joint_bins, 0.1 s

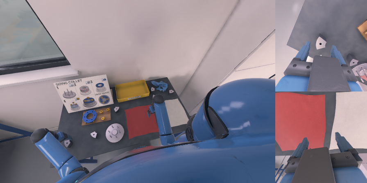R joints 15 -10 115 0 -105 -15, 359 -289 82, 0 0 -100, 0 -100 0, 94. L joints 31 5 97 0 -102 -13, 413 416 71, 0 0 -100, 31 -95 0, 72. Torso joints 810. Base. Camera 98 -28 876, 54 -22 -81, -38 -92 0

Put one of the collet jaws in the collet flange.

128 128 128 128 128 128 255 128 128 126 128 130 128 197 128 128 128 128
